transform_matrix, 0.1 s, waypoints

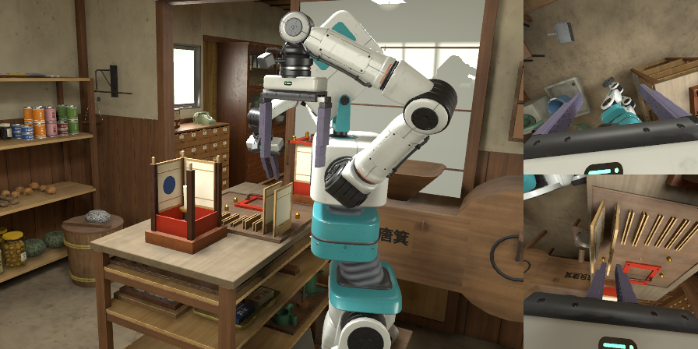R 299 -318 225, -17 -47 -87, 94 -33 0, 20. L 180 400 431, 0 0 -100, 87 -50 0, 128. Base. Camera 111 1350 604, 13 -97 -22, -99 -14 3
right matrix: 0.289 0.943 -0.166 0.299 0.820 -0.334 -0.466 -0.318 -0.494 -0.002 -0.869 0.225; gripper: 0.020
left matrix: 0.501 0.865 0.000 0.180 0.865 -0.501 -0.004 0.400 -0.004 0.002 -1.000 0.431; gripper: 0.128
base: 0.000 0.000 0.000

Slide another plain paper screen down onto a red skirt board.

right matrix: 0.292 0.941 -0.169 0.296 0.817 -0.337 -0.468 -0.318 -0.498 -0.002 -0.867 0.224
left matrix: 0.504 0.864 -0.002 0.180 0.864 -0.504 0.000 0.400 -0.001 -0.001 -1.000 0.431
